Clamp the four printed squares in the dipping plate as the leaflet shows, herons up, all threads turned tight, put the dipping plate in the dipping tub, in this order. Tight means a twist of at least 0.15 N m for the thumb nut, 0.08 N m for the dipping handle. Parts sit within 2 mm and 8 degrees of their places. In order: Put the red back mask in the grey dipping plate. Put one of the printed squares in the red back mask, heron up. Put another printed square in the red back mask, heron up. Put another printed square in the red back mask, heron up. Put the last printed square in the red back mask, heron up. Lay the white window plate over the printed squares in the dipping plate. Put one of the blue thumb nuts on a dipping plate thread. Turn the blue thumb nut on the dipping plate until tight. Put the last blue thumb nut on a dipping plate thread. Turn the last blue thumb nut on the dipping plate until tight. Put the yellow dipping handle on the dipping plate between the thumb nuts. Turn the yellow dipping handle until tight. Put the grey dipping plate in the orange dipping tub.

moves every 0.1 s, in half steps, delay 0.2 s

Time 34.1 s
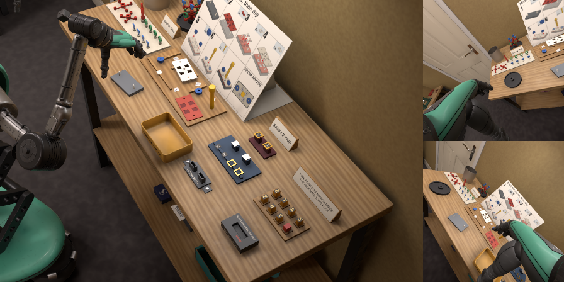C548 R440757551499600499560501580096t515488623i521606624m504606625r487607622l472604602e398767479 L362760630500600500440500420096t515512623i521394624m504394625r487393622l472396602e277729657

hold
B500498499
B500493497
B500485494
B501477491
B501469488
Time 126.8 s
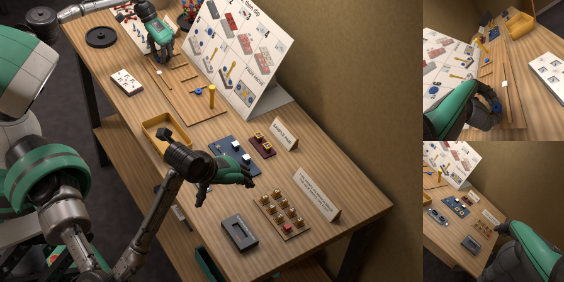C548 R509757441499600500580501560096t515488623i521606624m504606625r487607622l472604602e449767384 L461814628500600500425500566020t515472624i524436625m506437625r490460566l478461560e376764602

Lm500505500
L500496500m500505500
L498480496500498500500m500505500
L494462492500496500500t501494499i500503499m500501499e477474508
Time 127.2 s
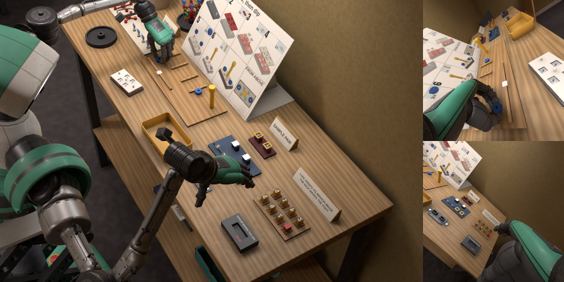C548 R509757441499600500580501560096t515488623i521606624m504606625r487607622l472604602e449767384 L461813628500600500425500566019t515473624i524436626m506441625r490460566l478461560e376764602

L483464473501488502500t501488497i499506498m500503497r500500497l501500498
L472476451501480502500t501487497
L462488434500472500500i499505499m499505498r500500497l501500497
L454488422501466497500t501487497i499506499m499506498r500500497
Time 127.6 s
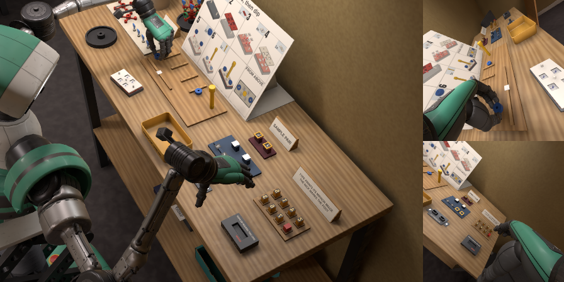C548 R509757441499600500580501560096t515488623i521606624m504606625r487607622l472604602e449767384 L460808626500600500422500563016t515471624i524438625m507443625r490460565l479461559e371760604

L450488413499464498500t501485496i499508498m499507497l501500498e394474510
L450486409500464500500t501484495i499510497m500508496r500500497l500500498e408474502
L454488411498464501500t502482494i498511496m500509496l500500498
L458492420498464501500t502480493i498512496m499509495r500499497l500500498
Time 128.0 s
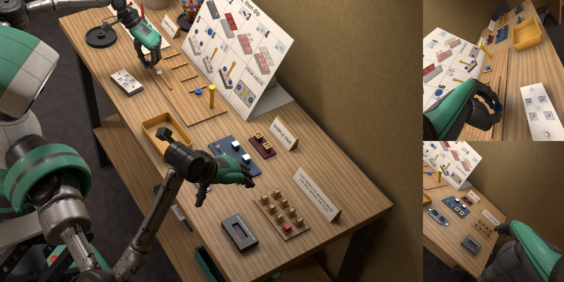C548 R509757442499600500580501560096t515488623i521606624m504606625r487607622l472604602e449767384 L451806611500600501410500544014t515469624i524438626m506443625r490460562l479461556e349756608

L466500438498472501500i498511496r500499497l500499498
L479510459500486500500l500499498
L490512478m500509496r500499498l500499498
L496508491498500501500t502484495i498511496m501505498
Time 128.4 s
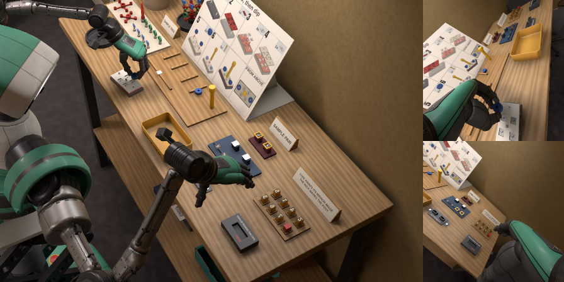C548 R509757441499600500580501560096t515488623i521606624m504606625r487607622l472604602e449767384 L443805595500600500402500521013t514469624i524438625m505444624r490459558l478460553e336753607

Lt502489497m501500501r500499499l500499499
Lm501498501r500498499
hold
hold
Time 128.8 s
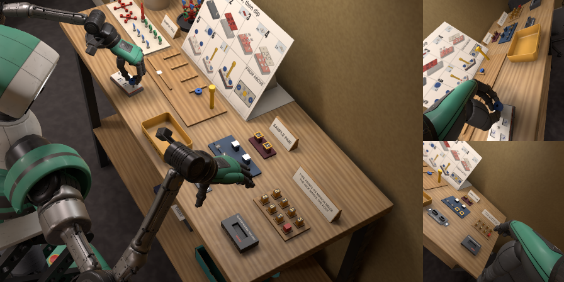C548 R509757441499600500580501560096t515488623i521606624m504606625r487607622l472604602e449767384 L441806592500600500402500519010t515467623i525437626m506448623r490458556l478459551e335754607

L501508502
L500516504
L500516504
L501512502
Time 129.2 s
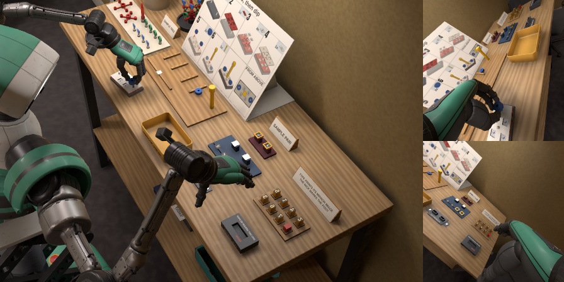C548 R509757441499600500580501560096t515488623i521606624m504606625r487607622l472604602e449767384 L441808593500600500402500519010t515467623i525437625m506448623r490457556l478458551e335754607

L500510500
L500512500
Lt502486495i497513495m500499501
Lt502484494i497514495m500500501
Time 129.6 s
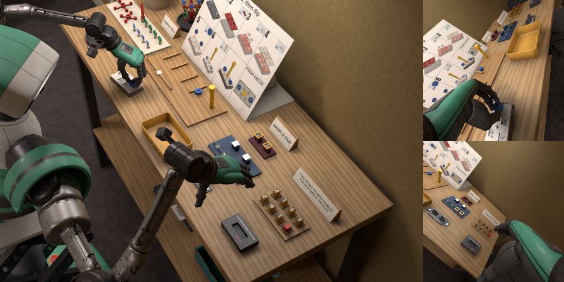C548 R509757441499600500580501560096t515488623i521606624m504606625r487607622l472604602e449767384 L441809593500600500402500519010t515468624i525437625m506448623r490457556l478458551e335755607

Lt502481494
Li497514495
Lt503482494
Li496515495
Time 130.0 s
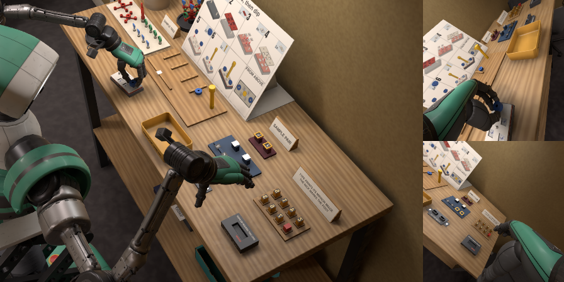C548 R509757441499600500580501560096t515488623i521606624m504606625r487607622l472604602e449767384 L442810593501600500402501519009t514467623i525438625m506448623r490457556l478458551e335755607

L497508499
L498500501
L498492501
L500488500
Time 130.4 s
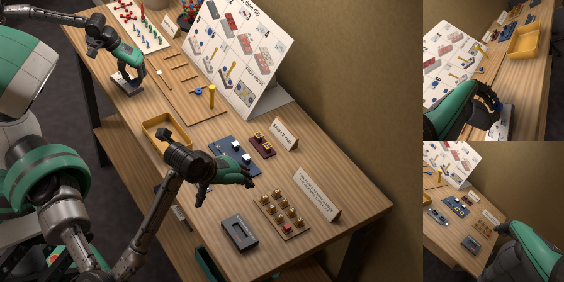C548 R508757441499600500580501560096t515488623i521606624m504606625r487607622l472604602e449767384 L441810593501600500402501519010t514467623i524437625m506448623r490457556l478458551e335755607

L500488500t503481494i497519494m500502500
hold
hold
Lt501487496i498516494m500498501
